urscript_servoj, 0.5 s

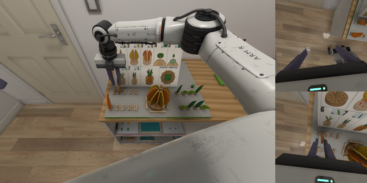R joints 96 8 -101 67 -81 83 75, 535 -25 129, 0 0 -100, -30 -95 0, 25. L joints -27 130 37 94 125 -91 26, 435 357 330, 0 0 -100, 0 -100 0, 128. Torso joints 369. Base. Head -18 52. Camera 141 -23 531, 58 -19 -79, -31 -95 0
servoj([1.6706, 0.1473, -1.7586, 1.1716, -1.4092, 1.4471, 1.3095]) # right
rq_move(205) # right
servoj([-0.4645, 2.2655, 0.6436, 1.6348, 2.1829, -1.5876, 0.4479]) # left
rq_move(0) # left
set_torso([0.369])
set_base([0.000, 0.000, 0.0000])
set_head([-0.3131, 0.9112])

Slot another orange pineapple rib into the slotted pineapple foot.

servoj([1.6745, 0.1475, -1.7565, 1.1717, -1.4068, 1.4511, 1.3094]) # right
rq_move(255) # right
set_base([0.000, 0.000, 0.0003])
